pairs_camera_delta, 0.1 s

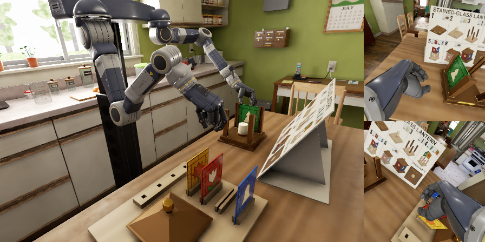R 91 13 619, 12 86 49, 89 13 -44, 24, tips 15 27 124, 24 66 125, 7 67 125, -10 40 66, -21 39 60. L 330 -76 1024, -16 94 -31, -96 -7 27, 16, tips 15 -31 124, 21 -62 126, 4 -62 125, -12 -63 122, -28 -65 109. Base. Camera 439, -5 -92 -39

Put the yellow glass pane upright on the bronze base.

R: position x=-20 y=+18 z=-31 rotation rx=+1.5 ry=+8.1 rz=+3.2 thumb thumb_x=+0 thumb_y=-1 thumb_z=+0 index index_x=+0 index_y=+0 index_z=+0 middle middle_x=+0 middle_y=+0 middle_z=+0 ring ring_x=+0 ring_y=+0 ring_z=+0 little little_x=+0 little_y=+0 little_z=+0 | L: position x=+0 y=+0 z=+0 grip=-1 thumb thumb_x=+0 thumb_y=+0 thumb_z=+0 index index_x=+0 index_y=+0 index_z=+0 middle middle_x=+0 middle_y=+0 middle_z=+0 ring ring_x=+0 ring_y=+0 ring_z=+0 | base forward=+0 left=+0 turn_left=+0.0
